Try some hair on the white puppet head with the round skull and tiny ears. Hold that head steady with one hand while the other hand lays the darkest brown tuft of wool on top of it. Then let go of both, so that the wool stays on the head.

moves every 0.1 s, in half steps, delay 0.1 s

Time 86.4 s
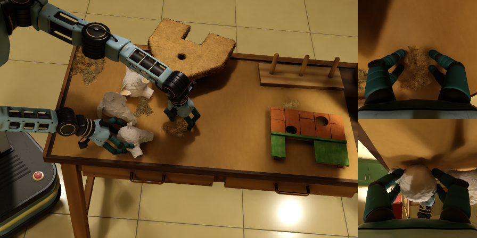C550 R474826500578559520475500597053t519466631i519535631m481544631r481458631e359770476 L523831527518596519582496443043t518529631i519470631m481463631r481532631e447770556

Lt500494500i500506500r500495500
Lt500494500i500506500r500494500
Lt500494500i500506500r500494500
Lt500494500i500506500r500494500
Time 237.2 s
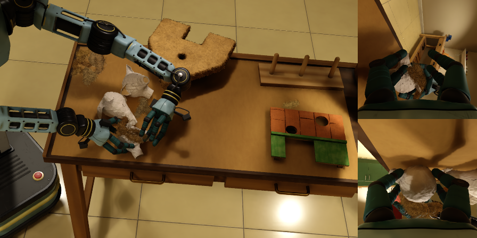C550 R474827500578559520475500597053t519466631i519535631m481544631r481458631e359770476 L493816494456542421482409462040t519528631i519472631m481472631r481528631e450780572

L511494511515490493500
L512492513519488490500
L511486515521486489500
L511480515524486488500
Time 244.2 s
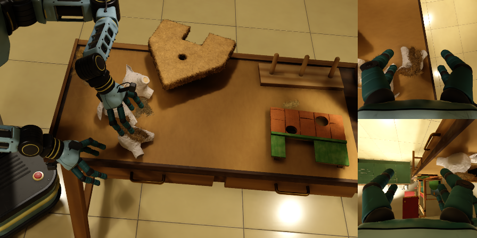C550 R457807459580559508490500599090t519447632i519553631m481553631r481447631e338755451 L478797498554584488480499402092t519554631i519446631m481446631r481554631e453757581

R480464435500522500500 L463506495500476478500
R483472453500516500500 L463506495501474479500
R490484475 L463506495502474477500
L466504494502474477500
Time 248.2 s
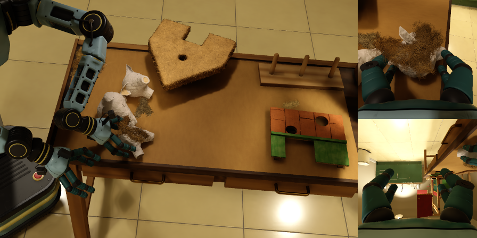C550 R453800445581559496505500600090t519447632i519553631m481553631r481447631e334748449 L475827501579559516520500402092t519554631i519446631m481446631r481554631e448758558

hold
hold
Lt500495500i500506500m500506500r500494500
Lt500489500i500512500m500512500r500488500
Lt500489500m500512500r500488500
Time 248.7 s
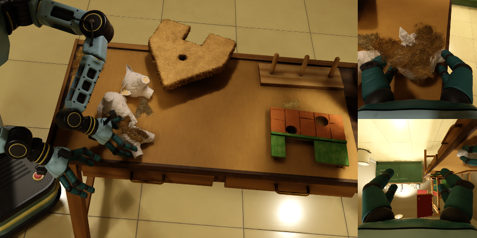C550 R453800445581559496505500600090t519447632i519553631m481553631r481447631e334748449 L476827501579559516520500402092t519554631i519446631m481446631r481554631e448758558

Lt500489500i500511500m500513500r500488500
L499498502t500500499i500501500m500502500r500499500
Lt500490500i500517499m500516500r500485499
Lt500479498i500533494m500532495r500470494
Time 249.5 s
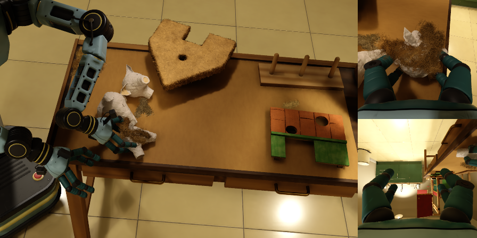C550 R453800445581559496505500600090t519447632i519553631m481553631r481447631e334748449 L476827501579559516520500402063t519540630i519460632m481467631r481534631e448758559

L499502502t499485499i500527495m500518497r500479495
Lt499489500i500521497m500513499r500484497
Lt499491500i500517497m500509499r500488498
Lt499494500i500514498m500505500r500491499
Li500513499m500504500r500492499
Li500514498r500491499
Lt500493500i500516498m500507499r500489498
Lt500492500i500517498m500508499r500488498
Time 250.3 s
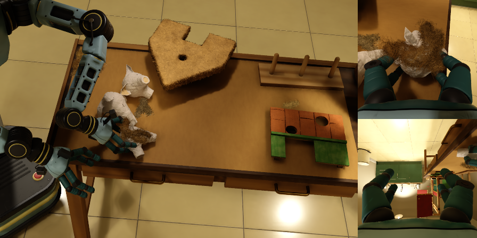C550 R453800445581559496505500600090t519447632i519553631m481553631r481447631e334748449 L476827501579559516520500402064t519540631i519460632m481466631r481535631e448758558

Lt500491500i500518498
hold
hold
hold
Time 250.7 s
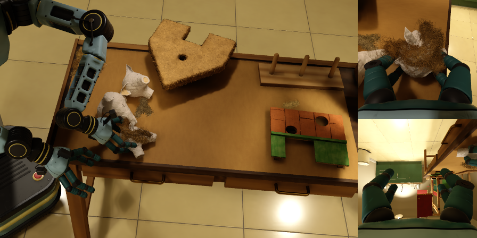C550 R453800445581559496505500600090t519447632i519553631m481553631r481447631e334748449 L476827501579559516520500402064t519540631i519460632m481466631r481535631e448758558

hold
L499488497486500491500
L496474492475500482500
L498460489464500476500
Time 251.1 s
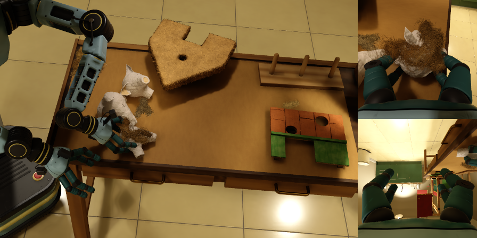C550 R453800445581559496505500600090t519447632i519553631m481553631r481447631e334748449 L476826501580558515520498402064t519540631i519460632m481466631r481535631e448758559

R497498503 L499454487460500475500
L502454488460500475500
L505456491462500475500
L506462496469500480500
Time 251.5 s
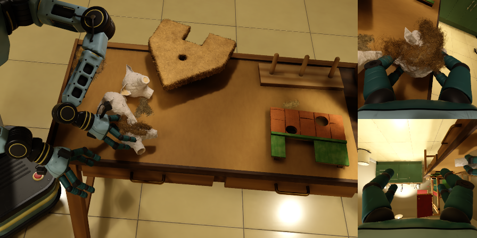C550 R453800445581559496505500600090t519447632i519553631m481553631r481447631e334748449 L476820499587550504518477404064t519540631i519460632m481466631r481535631e449757561

L505470498478500485500
L502482501488500491500
L500490500
hold
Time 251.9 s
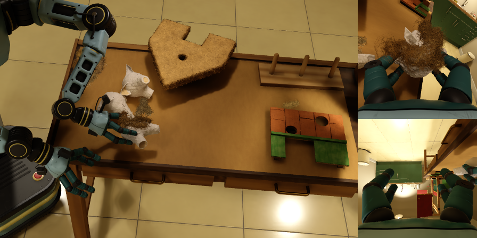C550 R453800445581559496505500600090t519447632i519553631m481553631r481447631e334748449 L478814498592540496515458410064t519540631i519460632m481466631r481535631e450756564

hold
hold
L497498501494498487500
L498498499489498477500
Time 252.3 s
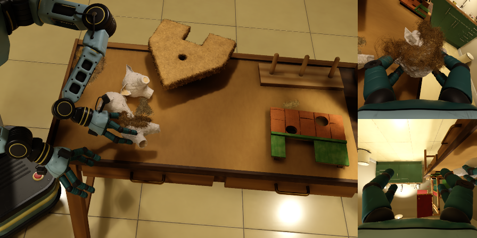C550 R453800445581559496505500600090t519447632i519553631m481553631r481447631e334748449 L478813497592539496514458411064t519540631i519460632m481466631r481535631e450756564

L498500499486496474500
L498502499489498477500
L499500502495498485500
hold
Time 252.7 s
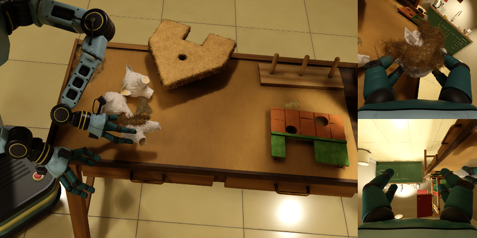C550 R453800445581559496505500600090t519447632i519553631m481553631r481447631e334748449 L478813497597525496509450414064t519540631i519460632m481466631r481535631e449758560

L497498501
hold
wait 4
L497498501503500503500
L497498501508500507500
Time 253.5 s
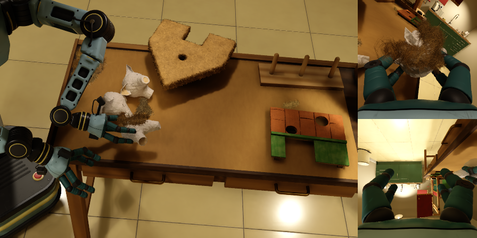C550 R453800445581559496505500600090t519447632i519553631m481553631r481447631e334748449 L478813497597524496509450414064t519540631i519460632m481466631r481535631e448759560

L497496501514500514500
L497494501516502519500
L497494501517502523500
L497494501517502523500
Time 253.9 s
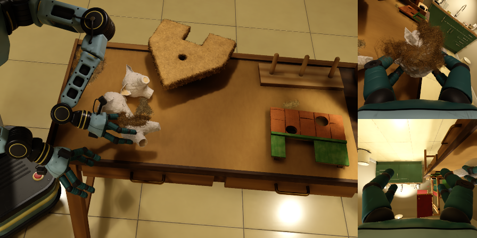C550 R453800445581559496505500600090t519447632i519553631m481553631r481447631e334748449 L478813497595532498512458410064t519540631i519460632m481466631r481535631e449757561

hold
L498496499505500508500
hold
hold
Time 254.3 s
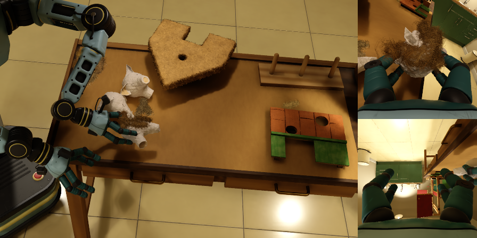C550 R453800445581559496505500600090t519447632i519553631m481553631r481447631e334748449 L478813497591541500515465408064t519540631i519460632m481466631r481535631e449756562

hold
L503494503496498483500
L506490502493496467500
L506494502493494457500
L503500499498492454500e479520447
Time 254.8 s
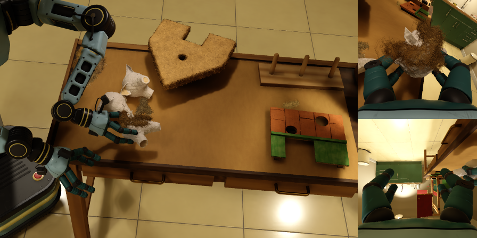C550 R453800445581559496505500600090t519447632i519553631m481553631r481447631e334748449 L478812498594534500514462409064t519540631i519460632m481466631r481535631e449756561

Re503500503 L500504500502492456500e472518438
L500504500507492458500e469516435
L500500500508492467500
L499502502509492476500
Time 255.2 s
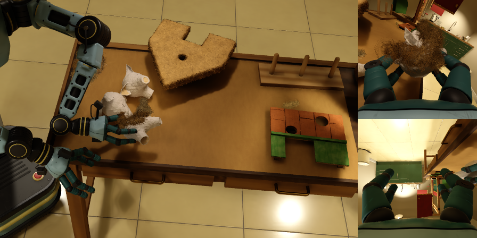C550 R453800445581559496505500600090t519447632i519553631m481553631r481447631e334747450 L479812498600508504507459409064t519540631i519460632m481466631r481535631e445759552

hold
L497500501
L497498501501500498500
hold
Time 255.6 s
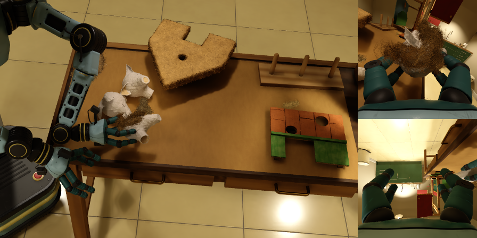C550 R453800445581559496505500600090t519447632i519553631m481553631r481447631e335747450 L480812498600497508506462408064t519540631i519460632m481466631r481535631e442761547

hold
hold
hold
L497498501501500503500
L497496501505500510500
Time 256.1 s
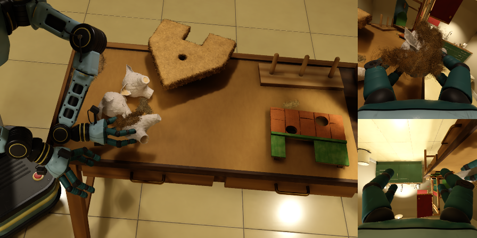C550 R453800445581559496505500600090t519447632i519553631m481553631r481447631e335747450 L479812498600497508506462408064t519540631i519460632m481466631r481535631e442761547

L497496501509500521500
L497494501512500530500t500483498i500525496m500518497r500480496
L497492503512500537500
L495492502512502537500
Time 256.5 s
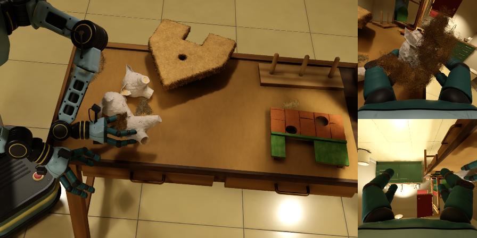C550 R453800445581559496505500600090t519447632i519553631m481553631r481447631e335747450 L479812498599507508509467406063t519540631i519460632m481466631r481534631e444759549

L496492500509502533500
L497494501506502524500t499486498i500522496m500515497r500483496
Lt499487499i500521497m500514498r500485497
Li500520497m500513498r500486497
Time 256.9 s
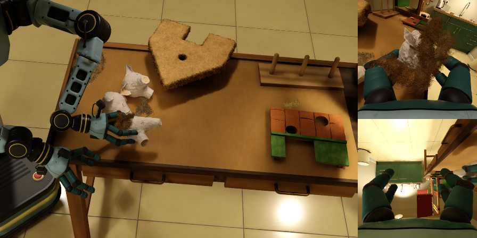C550 R453800445581559496505500600090t519447632i519553631m481553631r481447631e335747450 L479811498596526508514475404063t519539631i519460632m481467631r481534631e446754554

Lt500488499i500519497m500512498r500487497
Li500518497
R497498503t500505500i500495500m500494500r500505500 Lt500489499m500511498
R497494507504500500500t500511500i500489500m500488500r500511500 L497496501502502505500r500488498
R497492514509500499500i500489500m500488500r500511500 L497492503506504513500
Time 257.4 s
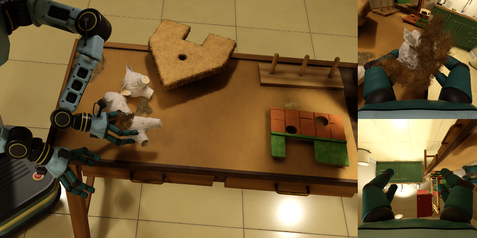C550 R453800445581559496505500600089t519447632i519552631m481552631r481447631e335747450 L479811498596528508515476404063t519539631i519460631m481466631r481534631e446754555

R497490518513498499500t500510500i500489500m500488500r500511500 L499486504510508525500
R498488523518498498500t500511500i500489500m500488500r500511500 L499482504512512532500
R499486525520496497500t500511500i500489500m500488500r500511500 L499480504514516537500
R500486530524496498500t500511500i500488500m500488500r500511500 L499480504515518540500
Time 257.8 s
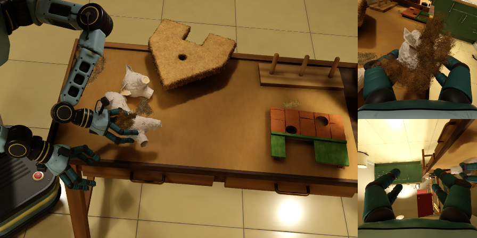C550 R453798448581559501505493600062t519461632i519539631m481538631r481460631e334748449 L479810498592538506513482402063t519539631i519460631m481466631r481534631e447751559

R499484532527496497500t500512500i500488500m500489500r500512500 L499478504515518540500
R500482534529496498500t500506500i500495500m500495500r500507500 L499478504515518540500
R498482533529496498500t500506500i500494500m500495500r500506500 L498482506515520535500
R498484533529494498500t500503499i500496499m500496499r500504499 L497484507511526528500
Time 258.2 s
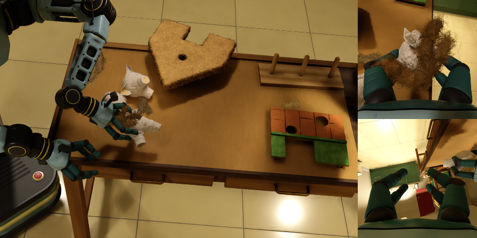C550 R454796453581557511503478597036t519474632i519527632m481526631r481473632e333752447 L479807499581559501506494400063t519539631i519460631m481466631r481534631e449746568

R499484532529494498500t500508497i500489497m500490497r500510497 L496488509507534515500
R500484534529494498500t500501500i500498500m500499500r500502500 L498492512502542505500e505496562
R500482534529496498500 L497496514500546500500
R499482536529496498500t500497501 L497498514498546499500
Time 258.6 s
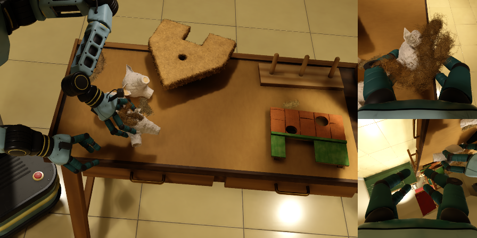C550 R454793459581554523500461592024t519480630i519520630m481520630r481479630e333756446 L478805500572568490487499401063t519539631i519460631m481466631r481534631e450745578

R500482534529496498500 L497498514498546499500
R500482534529496496500 L498496512498546499500
R500484534529494496500 L497496514499546497500e497536578
R498484533529494496500 L497496514499546497500
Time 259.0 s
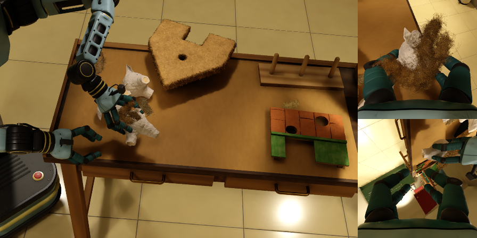C550 R455790465581548533497446584029t519477631i519523631m481523631r481477631e333760446 L478805501567568470460498408063t519539631i519460631m481466631r481534631e451747591

R498484533529494498500 L497496514499548497500
R500482534529496498500 L498498512498548499500
R500482534529496498500 L498496512496548499500
R500484534529496498500 L500496513496546499500
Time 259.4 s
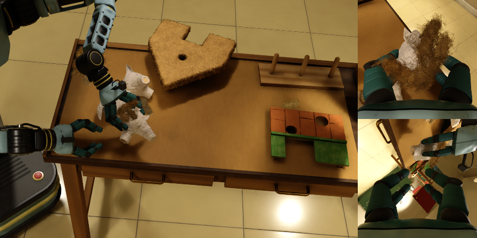C550 R455787471581540543494433574029t519477631i519523631m481523631r481477631e334765447 L478805503556567452436498423063t519539631i519460631m481466631r481534631e449753605

R499484532529496498500 L500496513499546497500
R499486532527496497500 L500498513499546497500
R501486530527496497500 L498498512499548497500
R501490530525496496500 L498498512498548499500
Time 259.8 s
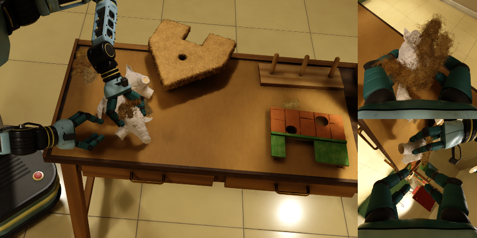C550 R455785477580532551492422561029t519477631i519523631m481523631r481477631e334769448 L478805505542566437418498443063t519539631i519460631m481466631r481534631e445758615

R504492529520496497500 L500496513498548499500
R505496527513498499500 L500496511499548497500
R507498526509498499500 L500494511497546497500
R509500527 L499496508497546497500
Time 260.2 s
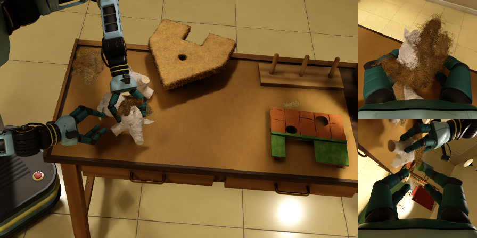C550 R456783482579524556490415551029t519477631i519523631m481523631r481477631e336772449 L477805507522565428405498469063t519539631i519460631m481466631r481534631e443761620

R511502528504500500500 L499496508498542499500
R513502528 L499496508499538497500
R513504528 L498496506499528497500
R514504525 L497496503498520499500
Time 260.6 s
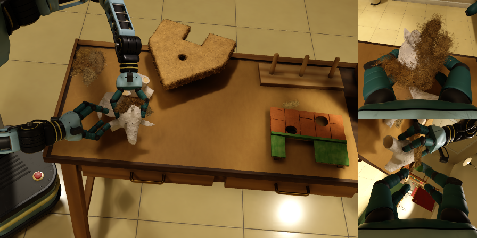C550 R458783486579523557490413549029t519477631i519523631m481523631r481477631e339773451 L477804508506564423400499491063t519539631i519460631m481466631r481534631e443761620

R512506524
R512506519
R505504515
hold
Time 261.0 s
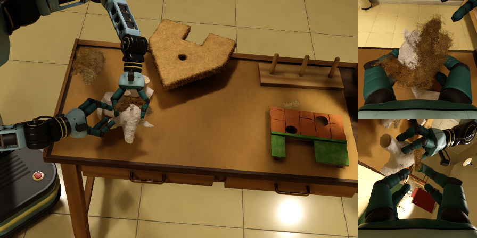C550 R462785491579522557490413548029t519477631i519523631m481523631r481477631e341774454 L477804508498563423400499503063t519539631i519460631m481466631r481534631e443761619

hold
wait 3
R498496499
hold
hold
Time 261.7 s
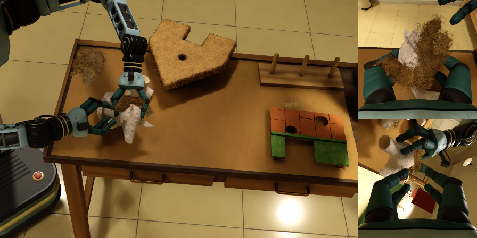C550 R462785492579523557490413548029t519477631i519523631m481523631r481477631e342774454 L477804508498563423400499502063t519539631i519460631m481466631r481534631e443761619

hold
R510500508i500498500m500499500r500502500
R522502515t500504499i500493498m500493498r500507498
R533504521t500501500i500499500m500499500r500501500
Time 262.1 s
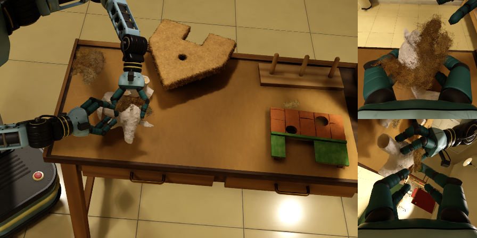C550 R463785492579522557490413548029t519477631i519522631m481523631r481478631e342774455 L477804508498563423400499502063t519539631i519460631m481466631r481534631e443761619

R535504521t500504499i500494498m500494498r500507498
R529504519t500500501i500502501m500502501r500498501
R523502517 L496498500
R518502515i500503501r500497501
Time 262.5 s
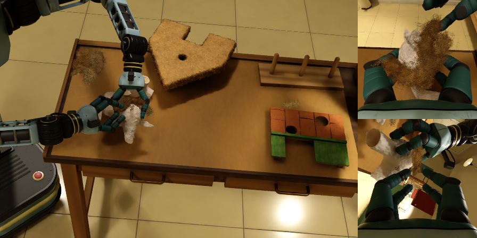C550 R469786495579523558490413548022t519480630i519518630m481519630r481482630e349774461 L477804508498563423400499502063t519539631i519460631m481466631r481534631e443761619

R514502514500500500500
R507502509
hold
R497500501
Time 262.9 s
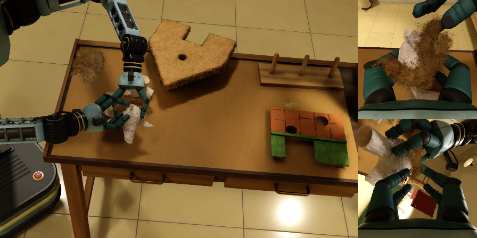C550 R472787498578523558490413548025t519479631i519521631m481521631r481479631e352774465 L477804508498563423400499502063t519539631i519460631m481466631r481534631e443761619

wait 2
Rt500506500i500495500m500495500r500505500
hold
Rt500506500i500495500m500495500r500505500
Rt500505500i500495500m500495500r500505500
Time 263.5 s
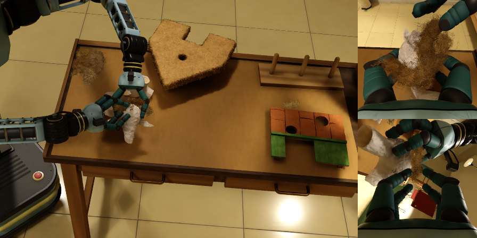C550 R472787498579523558490413548017t519484631i519517631m481518631r481483631e352774466 L477804508498563423400499502063t519539631i519460631m481466631r481534631e443761619

Ri500495500m500495500r500505500
Rt500504498i500494498m500494498r500506498
Rt500501500i500498500m500497500r500502500
Ri500499500
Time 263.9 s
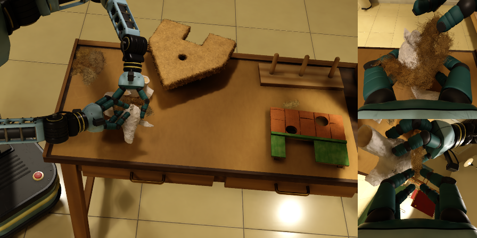C550 R472787498579523558490413548008t519488631i519512631m481513631r481488631e352774466 L477804508498563423400499502063t519539631i519460631m481466631r481534631e443761619

hold
Rt500504498i500494498m500494498r500506498
hold
Rt500503499i500496499m500496499r500504499
Ri500499500m500501500
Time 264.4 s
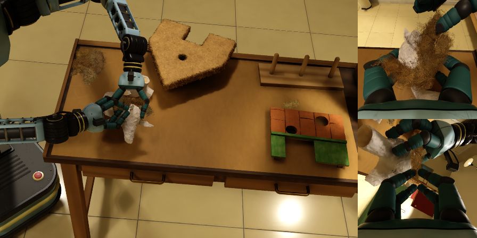C550 R472787498579523558490413548001t519491630i519509630m481508630r481492630e352774466 L477804508498563423400499502063t519539631i519460631m481466631r481534631e443761619

Rt500500501i500501500r500499500
Rr500499500
hold
Rm500501501r500499501
Ri500500501
R494494498 L497498501501500498500
R493488495
R493486491504502500500 L497498501503500497500
R491488490508502501500
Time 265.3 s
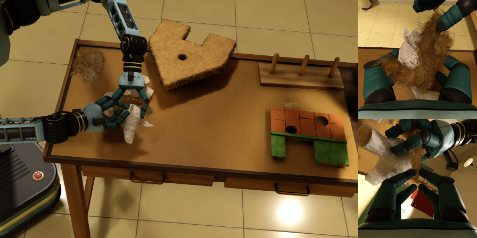C550 R472786497579523558490413548003t519491631i519510631m481510631r481491631e352774465 L477804508498564423400500502063t519539631i519460631m481466631r481534631e443761619

R491498490519506501500 L496496499505500498500
R490506492528508500500
R491512490536510501500 L496496499503500497500
R491514490540512500500 L497498501503500497500
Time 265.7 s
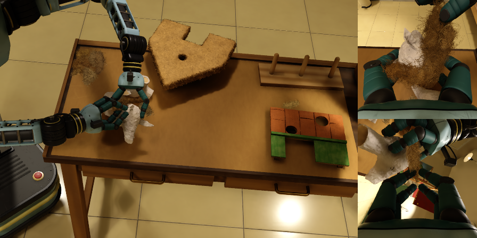C550 R471786496580518557492409540003t519491631i519510631m481510631r481491631e350776464 L477804508499565424400501502063t519539631i519460631m481466631r481534631e443760618

R491514490540512500500 L497498501
R490514492536510501500
R492510493528508500500
R493506495520506499500
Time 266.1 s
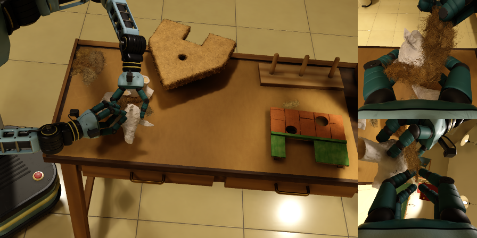C550 R470788494584505554494402519003t519491631i519510631m481510631r481491631e347784463 L477804508499567425400502503063t519539631i519460631m481466631r481534631e443760618

R494502498
R496500499504502500500
hold
hold
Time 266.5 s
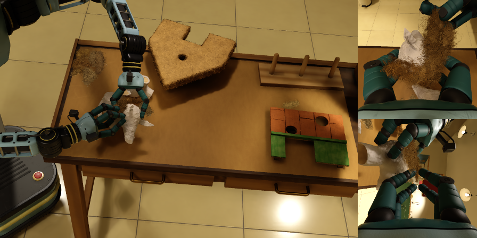C550 R470789493585501552494401510003t519491631i519510631m481510631r481491631e346787464 L477804508499567425400502503063t519539631i519460631m481466631r481534631e443760618

hold
hold
R496498500
L496496500
hold
hold
L496498499
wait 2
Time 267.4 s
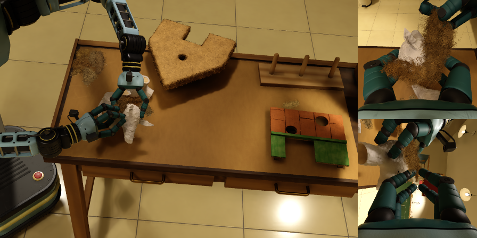C550 R470789493585501552495401510003t519491631i519510631m481510631r481491631e346787464 L477804508499567425400502503063t519539631i519460631m481466631r481534631e443760618

R497496501506502496500
R496494500511506493500 L497498501
R496492499518510487500
R494490498521516484500
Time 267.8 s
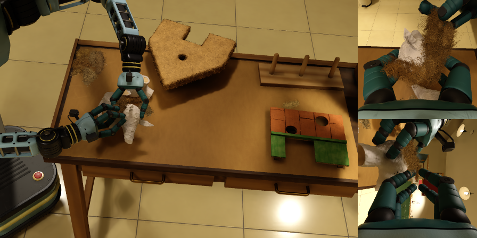C550 R470788493586498551493401508003t519491631i519510631m481510631r481491631e346788464 L477804508499567425400502503063t519539631i519460631m481466631r481534631e444760618

R495494496522522482500
R494498498519528484500
R494502498516528487500
R494502498515526489500
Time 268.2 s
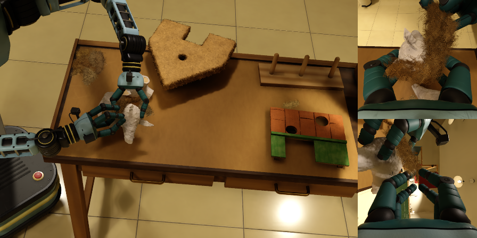C550 R470787492590485540485401497003t519491631i519510631m481510631r481491631e343798468 L477804508499567425400502503063t519539631i519460631m481466631r481534631e444760618

R494500498512520492500
R495500496507514494500
R496498499503508497500
hold
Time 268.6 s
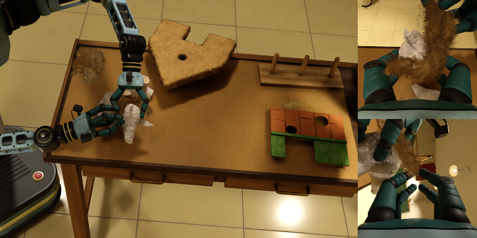C550 R470788492594478527479402493003t519491631i519510631m481510631r481491631e341805474 L477804508499567425400502503063t519539631i519460631m481466631r481534631e444760618

hold
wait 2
Rt500503499i500495498m500495498r500505498
Rt500505498i500492497m500492497r500507497
Rt500505498r500507497
